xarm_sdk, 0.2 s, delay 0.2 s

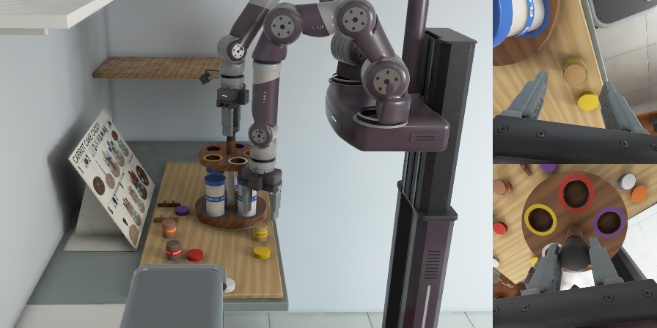R 424 -6 277, 1 0 -100, -39 -92 0, 38. L 345 145 97, 1 0 -100, -86 50 0, 70. Base. Camera 436 1548 798, -3 -93 -37, -100 3 1
right.set_servo_cartesian([423.8, -5.5, 277.1, -180.0, -0.3, -23.2])
right.set_gripper_position(346)
left.set_servo_cartesian([345.3, 145.3, 97.3, -179.8, 0.3, -120.3])
left.set_gripper_position(637)
base.move(0.0, 0.0, 0.0)

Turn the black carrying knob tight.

right.set_servo_cartesian([423.7, -5.1, 277.3, -179.5, 0.2, -77.0])
right.set_gripper_position(257)
left.set_servo_cartesian([345.1, 145.4, 97.3, -179.8, 0.3, -120.3])
base.move(-0.1, 0.0, 0.0)
